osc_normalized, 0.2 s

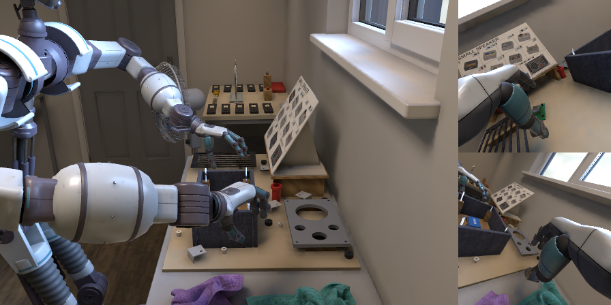R 652 -347 1037, 31 34 -89, 59 66 46, 62, tips 21 17 153, 34 99 154, 9 100 155. L 587 299 944, 40 -21 -89, -88 20 -44, 110, tips 21 7 153, 34 -122 155, 9 -126 155. Base. Camera 629 -1273 1588, -2 93 -37, 100 1 -3

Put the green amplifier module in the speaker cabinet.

[0.000, 0.000, 0.000, 0.000, 0.000, 0.000, -0.04, 0.000, 0.000, 0.000, 0.000, 0.000, 0.000, 0.000, 0.000, 0.000, 0.043, 0.008, -0.002, 0.103, 0.155, -0.094, -0.54, 0.000, -0.046, 0.000, 0.000, 0.046, -0.002, 0.000, 0.042, 0.000, 0.000, 0.000, 0.000]
